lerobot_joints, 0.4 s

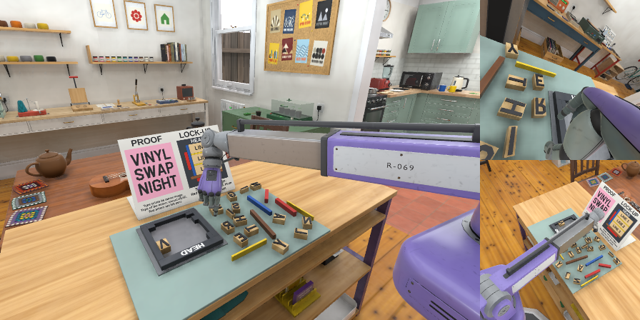R joints -25 82 280 26 -103 -128, 638 354 75, 7 -2 -100, -90 43 -7, 22, tips 15 19 122, 16 76 123, 6 36 87, -8 31 78, -18 32 71. Torso joints 708. Base. Camera -48 597 550, 83 -40 -38, -43 -90 1
{"j1.pos": -25.4, "j2.pos": 82.2, "j3.pos": 280.2, "j4.pos": 25.9, "j5.pos": -102.6, "j6.pos": -128.2, "grip.pos": 24, "thumb_x.pos": 15.3, "thumb_y.pos": 19.0, "thumb_z.pos": 122.2, "index_x.pos": 15.6, "index_y.pos": 75.9, "index_z.pos": 123.2, "middle_x.pos": 6.3, "middle_y.pos": 36.0, "middle_z.pos": 87.3, "ring_x.pos": -8.2, "ring_y.pos": 31.5, "ring_z.pos": 78.5, "little_x.pos": -18.4, "little_y.pos": 31.9, "little_z.pos": 70.6, "t1.pos": 707.7, "forward.pos": 0.0, "left.pos": 0.0, "turn_left.pos": 0.0}

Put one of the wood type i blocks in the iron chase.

{"j1.pos": -26.0, "j2.pos": 81.6, "j3.pos": 299.3, "j4.pos": 9.7, "j5.pos": -112.6, "j6.pos": -161.1, "grip.pos": 23, "thumb_x.pos": 15.3, "thumb_y.pos": 19.4, "thumb_z.pos": 122.2, "index_x.pos": 15.5, "index_y.pos": 75.9, "index_z.pos": 123.1, "middle_x.pos": 5.7, "middle_y.pos": 36.2, "middle_z.pos": 86.6, "ring_x.pos": -8.2, "ring_y.pos": 31.3, "ring_z.pos": 78.2, "little_x.pos": -17.7, "little_y.pos": 32.9, "little_z.pos": 70.7, "t1.pos": 707.8, "forward.pos": 0.1, "left.pos": 0.3, "turn_left.pos": 0.0}
